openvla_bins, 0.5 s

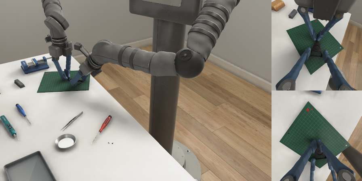R -324 -65 1220, 0 84 54, 53 -46 71, 0. L -256 -49 1186, -55 40 73, 59 -44 68, 47. Camera 1385, 1 -84 -55

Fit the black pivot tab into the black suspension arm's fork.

124 115 123 128 128 128 1 128 128 128 128 128 128 95
